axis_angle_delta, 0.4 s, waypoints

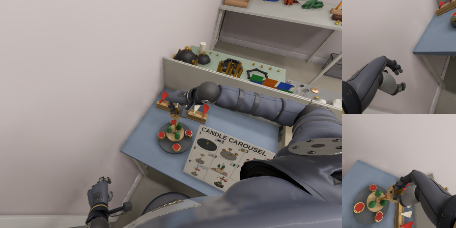R 467 -188 1040, 5 1 -100, 88 48 5, 8, tips 16 34 124, 24 54 124, 6 61 127, -10 43 56, -22 42 50. L 310 200 842, 26 2 -97, -96 -8 -26, 30, tips 15 -24 124, 23 -69 125, 7 -69 125, -10 -40 66, -21 -39 60. Base. Head -21 55. Camera 117 -26 1574, 53 -21 -82, -36 -93 0

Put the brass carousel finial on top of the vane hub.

right position: -0.2 0.2 -0.4; rotation: -0.49 -0.32 -0.81 3.9; gripper: 0.0; thumb: 0.2 2.1 -0.8; index: -0.2 -0.7 -0.3; middle: -0.1 -1.6 -0.8; ring: 0.0 0.0 0.0; little: 0.0 0.0 0.0
left position: 0.0 0.0 0.0; thumb: 0.0 0.0 0.0; index: 0.0 0.0 0.0; ring: 0.0 0.0 0.0; little: 0.0 0.0 0.0
head: 0.2 0.0
